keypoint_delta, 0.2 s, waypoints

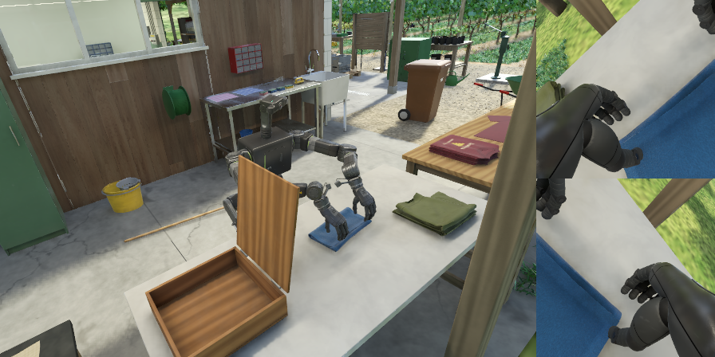R 222 901 1135, -6 100 4, 82 7 -57, 51, tips 15 14 124, 21 79 125, 4 80 125, -13 80 122, -27 82 109. L 368 912 1269, -5 100 6, -56 -8 82, 50, tips 15 -14 125, 21 -79 126, 4 -80 125, -12 -80 122, -28 -82 109. Base. Camera 982, -4 47 88, 100 9 0

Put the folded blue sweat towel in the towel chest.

R506530500492499498504501502t500500500i500500500m500500500r500500500l500500500 L495525499501500497499500507t500500500i500500500m500500500r500500500l500500500 B500500500
